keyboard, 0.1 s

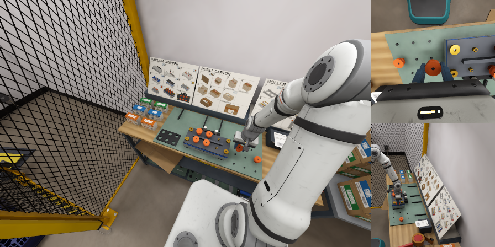R 316 660 337, 1 100 0, -93 1 36, 37. Base. Camera 1573, 0 79 62, 100 0 0

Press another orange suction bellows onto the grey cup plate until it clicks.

> a17 r4 w15 x10
